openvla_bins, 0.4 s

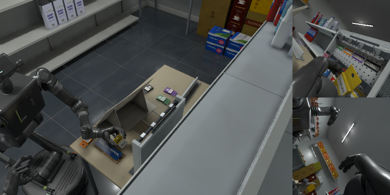R -491 301 1005, 59 -27 76, -23 -96 -17, 63, tips 15 8 124, 24 86 125, 7 86 125, -10 40 66, -22 39 59. L -150 244 1319, 71 59 -39, -69 70 -19, 45, tips 14 -15 124, 23 -75 125, 6 -75 125, -10 -43 55, -22 -42 51. Base. Camera 1279, 0 -70 -71

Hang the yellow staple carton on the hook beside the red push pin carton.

128 128 128 128 128 128 168 128 128 128 128 128 128 128 128 128 128 128 128 128 128 128 154 151 138 107 77 139 80 128 128 128 128 128 128 128 128 128 128 128 128 128 128 128 128 128 128
